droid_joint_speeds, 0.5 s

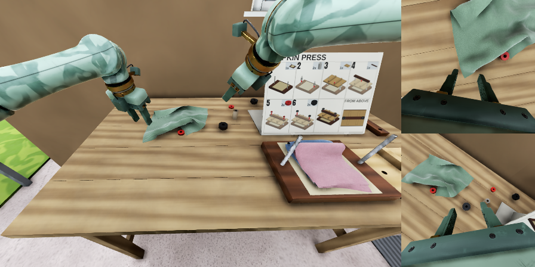R joints 151 35 -117 104 111 -65 38, 638 -125 189, 58 20 -79, 65 -69 30, 56. L joints 117 36 -87 85 126 -108 59, 645 184 87, 18 -8 -98, -42 -91 0, 46. Torso joints 147. Base. Head -3 41. Camera 245 -5 364, 75 -4 -66, -5 -100 0

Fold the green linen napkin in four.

[0.00, 0.00, 0.00, 0.00, 0.00, 0.00, 0.00, 0.49, 0.00, -0.25, -0.01, -0.20, -0.02, 0.01, 0.01, 0.58, 0.000, -0.016, 0.062, 0.033, 0.00, 0.00]
